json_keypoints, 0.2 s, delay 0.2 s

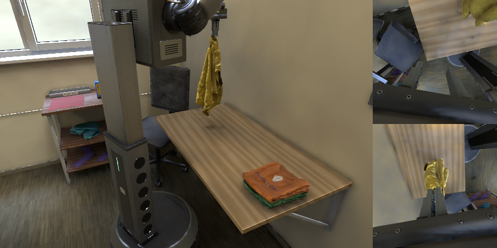R 449 -71 581, 0 -1 -100, -95 31 0, 4. L 426 210 431, 0 0 -100, -74 -67 0, 50. Base. Camera -594 -906 723, 62 64 -45, 71 -71 -1
{"right": {"points": [449.1, -70.3, 700.9, 460.7, -74.7, 580.9, 438.2, -67.3, 580.8]}, "left": {"points": [425.7, 209.7, 551.0, 400.0, 186.0, 430.9, 452.1, 233.1, 431.0]}, "base": [0.0, 0.0, 0.000]}

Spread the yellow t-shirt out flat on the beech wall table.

{"right": {"points": [448.9, -70.2, 701.9, 461.5, -74.9, 582.0, 437.2, -66.9, 581.9]}, "left": {"points": [425.6, 209.7, 551.5, 399.9, 186.0, 431.5, 451.9, 233.2, 431.6]}, "base": [-0.1, 0.0, 0.000]}
